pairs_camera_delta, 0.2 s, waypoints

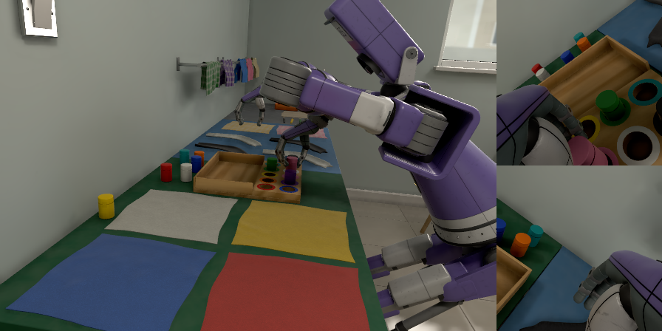R 6 -160 1348, -6 95 29, -99 -10 11, 50, tips 15 14 124, 21 79 126, 4 79 125, -12 80 122. L 135 -13 1122, -6 95 29, 99 9 -10, 27, tips 16 -26 124, 22 -69 125, 4 -67 125, -12 -63 122. Base. Camera 385, 6 -95 -29

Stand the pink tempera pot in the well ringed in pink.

R: position x=+0 y=+1 z=-1 rotation rx=+0.1 ry=-0.4 rz=-0.3 grip=-1 thumb thumb_x=+0 thumb_y=+0 thumb_z=+0 index index_x=+0 index_y=+0 index_z=+0 middle middle_x=+0 middle_y=+0 middle_z=+0 ring ring_x=+0 ring_y=+0 ring_z=+0 | L: position x=+0 y=+4 z=+1 rotation rx=+0.3 ry=+0.5 rz=+0.1 grip=-14 thumb thumb_x=+1 thumb_y=-13 thumb_z=-3 index index_x=-1 index_y=+8 index_z=-2 middle middle_x=+0 middle_y=+5 middle_z=-2 | base forward=+0 left=+0 turn_left=+0.0
